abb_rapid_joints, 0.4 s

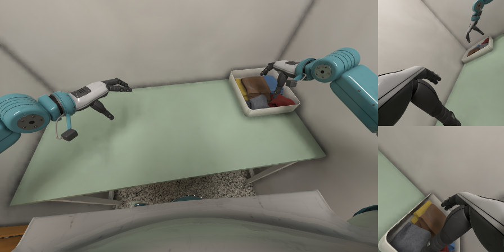R joints 36 61 -24 103 52 -58 19, 560 -382 956, 17 1 -98, 98 11 17, 96, tips 15 -13 123, 21 106 124, 4 106 125. L joints 27 68 -30 126 62 -30 7, 479 211 986, 36 -30 -88, -67 57 -47, 96, tips 15 12 123, 21 -105 124, 4 -106 125. Torso joints 308. Base. Head -5 58. Camera 137 -6 1349, 53 -5 -85, -9 -100 0
T_ROB_R: MoveAbsJ [35.8,60.6,-24.0,102.9,51.6,-57.8,19.4], vmax, fine, tool0;
T_ROB_R: g_MoveTo 96.0;
T_ROB_R: Set_thumb [15.0,-12.6,122.8];
T_ROB_R: Set_index [21.1,105.7,123.9];
T_ROB_R: Set_middle [4.0,105.8,124.9];
T_ROB_L: MoveAbsJ [26.8,68.2,-30.1,125.5,62.0,-30.0,6.8], vmax, fine, tool0;
T_ROB_L: g_MoveTo 96.0;
T_ROB_L: Set_thumb [15.0,12.1,123.1];
T_ROB_L: Set_index [21.5,-105.5,124.3];
T_ROB_L: Set_middle [4.4,-105.9,125.4];
Set_torso [308.4];
Set_base [0.0,0.0,0.0];
Set_head [-4.9,58.1];

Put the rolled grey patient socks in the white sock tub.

T_ROB_R: MoveAbsJ [33.8,62.1,-22.1,105.2,51.3,-55.5,21.1], vmax, fine, tool0;
T_ROB_R: Set_thumb [15.1,-12.6,122.8];
T_ROB_R: Set_index [21.0,106.0,123.9];
T_ROB_R: Set_middle [4.1,106.0,124.9];
T_ROB_L: MoveAbsJ [26.5,68.2,-30.0,125.8,61.5,-30.1,7.3], vmax, fine, tool0;
T_ROB_L: Set_thumb [15.6,12.1,123.0];
T_ROB_L: Set_index [21.2,-105.9,124.6];
T_ROB_L: Set_middle [4.5,-106.0,125.4];
Set_base [-0.1,0.0,0.0];
